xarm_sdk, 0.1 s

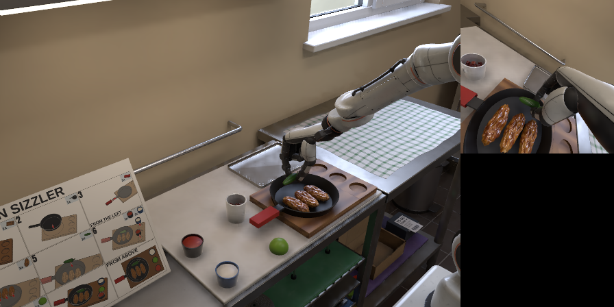R 638 -127 85, 2 10 -100, 100 1 2, 4, tips 18 50 176, 23 88 177, 9 64 89, -14 61 79, -31 60 72. Base. Camera -54 759 798, 64 -58 -50, -67 -75 0
arm.set_servo_cartesian([637.9, -127.1, 84.6, 178.8, -5.6, 90.4])
arm.set_gripper_position(25)
arm.move_thumb(18.3, 50.5, 175.5)
arm.move_index(23.1, 87.8, 177.3)
arm.move_middle(9.3, 63.8, 89.4)
arm.move_ring(-14.2, 60.7, 79.3)
arm.move_little(-31.3, 59.6, 71.9)
base.move(0.0, 0.0, 0.0)

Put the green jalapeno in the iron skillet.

arm.set_servo_cartesian([636.7, -125.7, 81.8, 179.1, -6.7, 89.9])
arm.set_gripper_position(0)
arm.move_thumb(22.6, 77.1, 165.7)
arm.move_index(26.1, 60.6, 167.1)
arm.move_middle(9.2, 63.9, 89.4)
arm.move_ring(-14.9, 60.4, 79.5)
arm.move_little(-30.5, 59.3, 71.7)
base.move(-0.1, -0.2, 0.0)
